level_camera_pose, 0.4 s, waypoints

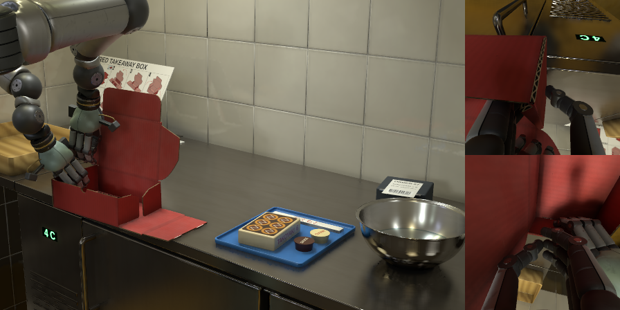R -381 518 1785, -11 97 23, -42 16 -89, 0, tips 0 -7 145, 23 6 147, 0 8 147, -23 6 147. L -413 599 1754, 38 87 31, -73 8 68, 4, tips 0 12 143, 23 -11 145, 0 -10 145, -23 -9 145. Base. Camera 632, 0 28 96, 100 0 0
R405630696489597523458516411000t500500500i500500500m500500500r500500500 L397650689538587531427508568004t500500500i500500500m500500500r500500500 B500500500

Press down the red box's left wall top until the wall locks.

R405633696489597523458516411000t500505498i500498500m500497499r500498500 L397650689538587531427507568000t500484492i500509497m500511495r500510495
